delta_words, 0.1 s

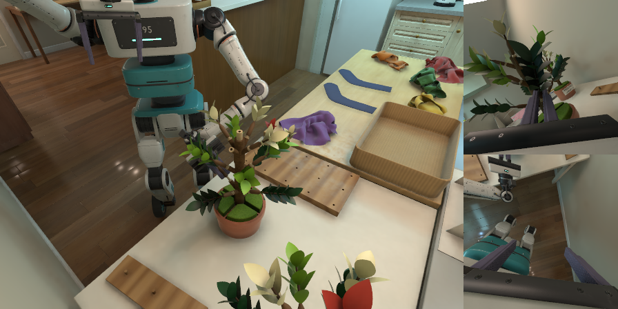R -364 266 784, -18 98 7, -88 -12 -46, 128. L -37 515 527, 45 -22 -87, -76 42 -50, 11. Base. Camera 694, -1 65 76, 100 2 0

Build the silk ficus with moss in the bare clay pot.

L right 4 down 3 near 3 tipaway 0 close 11
